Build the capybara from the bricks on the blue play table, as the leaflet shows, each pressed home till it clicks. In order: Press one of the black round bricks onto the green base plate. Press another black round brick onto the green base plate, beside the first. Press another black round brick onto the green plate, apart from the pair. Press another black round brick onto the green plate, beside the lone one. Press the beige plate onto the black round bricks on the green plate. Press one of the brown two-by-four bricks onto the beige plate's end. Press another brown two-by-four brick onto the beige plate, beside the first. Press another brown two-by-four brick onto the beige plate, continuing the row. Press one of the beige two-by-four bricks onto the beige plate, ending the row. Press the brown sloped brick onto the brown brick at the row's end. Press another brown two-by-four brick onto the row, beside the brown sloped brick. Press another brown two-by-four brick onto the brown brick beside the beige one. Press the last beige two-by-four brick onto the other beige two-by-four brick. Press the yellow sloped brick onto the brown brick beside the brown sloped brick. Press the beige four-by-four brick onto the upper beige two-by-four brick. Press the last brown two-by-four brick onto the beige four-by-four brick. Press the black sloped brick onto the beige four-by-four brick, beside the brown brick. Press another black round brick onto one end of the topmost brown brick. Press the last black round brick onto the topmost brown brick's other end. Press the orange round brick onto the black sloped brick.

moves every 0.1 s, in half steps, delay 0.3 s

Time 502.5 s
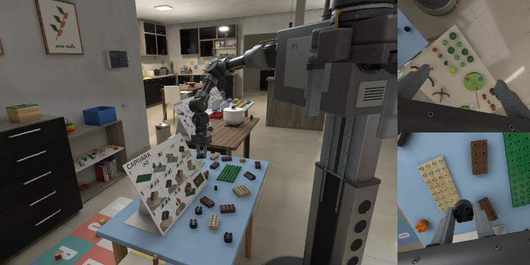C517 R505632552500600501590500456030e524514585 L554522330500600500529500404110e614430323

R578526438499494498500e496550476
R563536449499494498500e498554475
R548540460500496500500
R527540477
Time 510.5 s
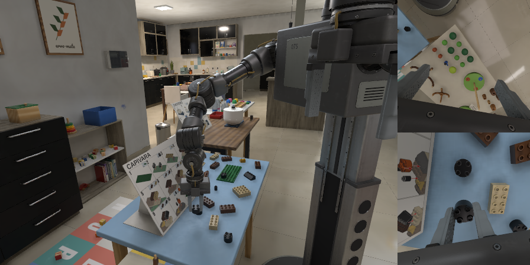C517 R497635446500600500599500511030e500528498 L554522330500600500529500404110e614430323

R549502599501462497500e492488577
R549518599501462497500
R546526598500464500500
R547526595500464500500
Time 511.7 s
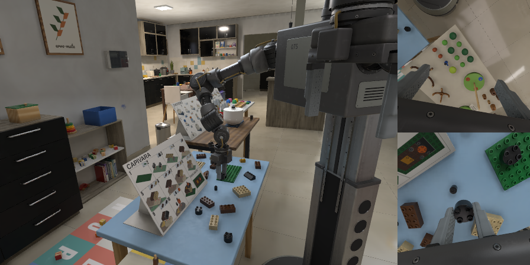C517 R527636506500600500561500579030e508529556 L554522330500600500529500404110e614430323

R531514561500478500500
R517522534500486500500
R506528513
R500520500
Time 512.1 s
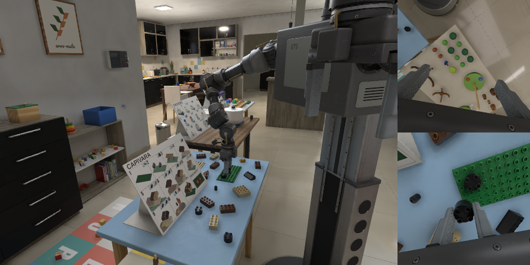C517 R536639525500600500542500591030e519529573 L554522330500600500529500404110e614430323

hold
hold
hold
R501510502
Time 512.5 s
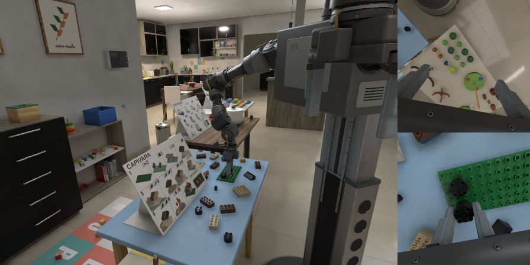C517 R538643527500600500538500593030e521531574 L554522330500600500529500404110e614430323

R498522501500498500500
R496524500
R496520500
R498516501
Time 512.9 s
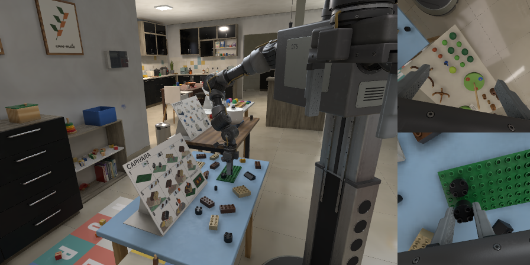C517 R538644528500600500538500593030e521533574 L554522330500600500529500404110e614430323

R501512502
R502508499
R502510499
R502514499
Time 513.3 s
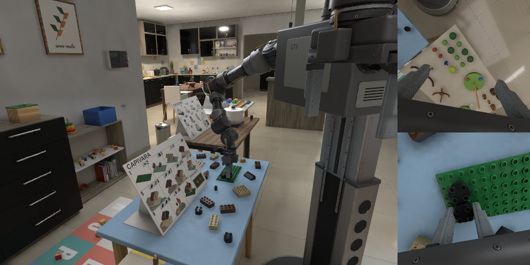C517 R537649528500600500537500593030e521535573 L554522330500600500529500404110e614430323

R502514499
R502512499
hold
R502508499
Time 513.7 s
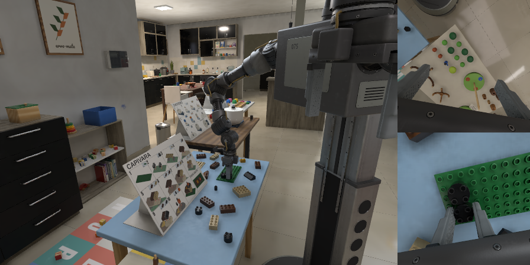C517 R537649528500600500537500593030e522535572 L554522330500600500529500404110e614430323

R502504499
R502502499
hold
hold
R500500500
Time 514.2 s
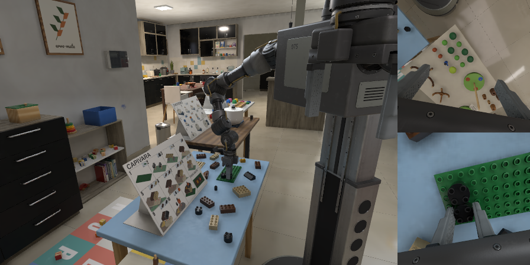C517 R537649528500600500537500593030e522535572 L554522330500600500529500404110e614430323

hold
hold
hold
R500500500500500500512
hold
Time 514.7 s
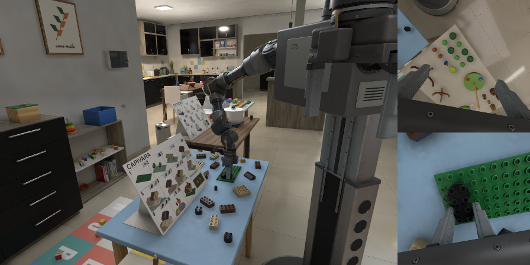C517 R537649528500600500537500593030e522535572 L554522330500600500529500404110e614430323

hold
hold
R500498500
R500480500
R499458498
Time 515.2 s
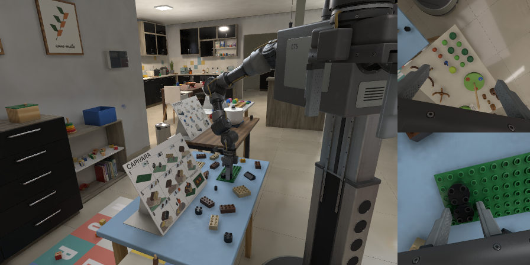C517 R537649528500600500537500593042e522535572 L554522330500600500529500404110e614430323

R489458481500502500500
R477470457500506500509
R464486431500512500500
R450494410500514500500
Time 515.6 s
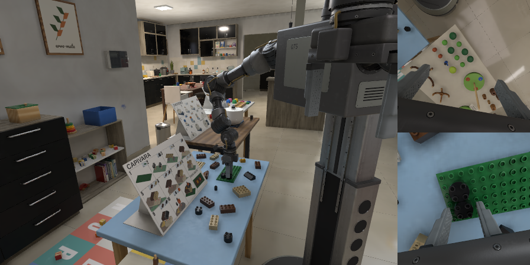C517 R537644527500600500537500593042e521532573 L554522330500600500529500404110e614430323

R445496402502516499500e447512403
R446494399502516499500e450506400
R446492399500516500500e458504403
R447492401500516500500
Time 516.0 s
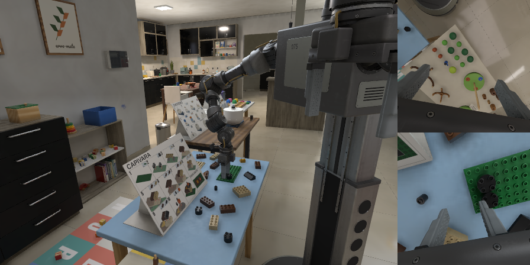C517 R528641512500600500545501589051e511534558 L554522330500600500529500404110e614430323

R447494401500516500500
R447496401500516500500
R446498399500516500500
R444496400500516500500
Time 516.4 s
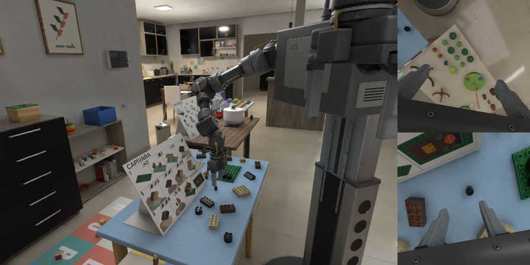C517 R516640491500600500556500583051e504535538 L554522330500600500529500404110e614430323

R449492407500516500500
R453490416500514500500
R465498434499510503500
R478510459499506503500
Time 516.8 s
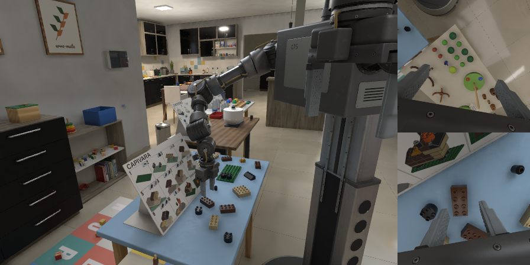C517 R506639472500600500564500577051e501536523 L554522330500600500529500404110e614430323

R490512482
R496506495500502500500
hold
hold
